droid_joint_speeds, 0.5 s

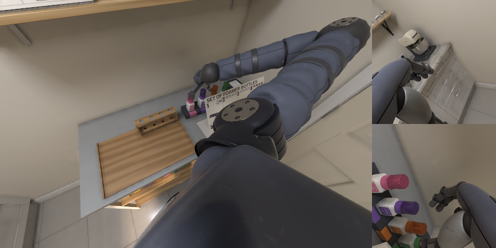R joints 52 111 -75 133 31 -66 53, 332 -563 274, -15 -55 -82, 96 -28 1, 55, tips 15 12 124, 24 81 126, 6 81 126, -10 40 66, -22 39 60. L joints 47 110 -46 141 44 -56 78, 428 420 391, 32 11 -94, -88 -32 -34, 96, tips 15 12 123, 21 -106 124, 4 -106 125, -13 -107 122, -28 -104 102. Torso joints 855. Base. Head -54 55. Camera 92 -57 705, 34 -46 -82, -81 -59 0

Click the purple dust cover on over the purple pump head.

[0.00, 0.01, 0.00, 0.01, 0.00, 0.00, 0.00, 0.43, 0.000, 0.000, 0.000, 0.000, 0.000, 0.000, 0.000, 0.000, 0.000, 0.000, 0.000, 0.000, 0.000, 0.000, 0.000, 0.00, 0.01, -0.01, 0.00, 0.00, 0.01, 0.00, 0.00, 0.000, 0.000, 0.000, 0.000, 0.000, 0.000, 0.000, 0.000, 0.000, 0.000, 0.000, 0.000, 0.000, 0.000, 0.000, 0.000, 0.000, 0.000, 0.000, 0.00, 0.00]
